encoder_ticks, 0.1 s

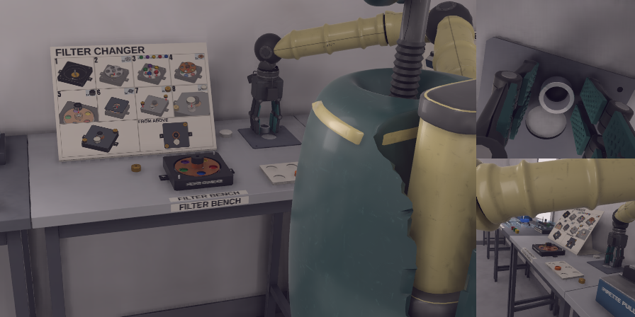R joints 112 44 58 91 106 74 55, 821 -281 23, 0 0 -100, -24 -97 0, 46. Torso joints 480. Base. Camera -641 756 717, 76 -50 -41, -53 -85 4
3319,2545,2711,3085,3252,2889,2673,46,480,0,0,2048

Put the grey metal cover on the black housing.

3319,2545,2711,3084,3252,2889,2676,46,480,0,0,2048
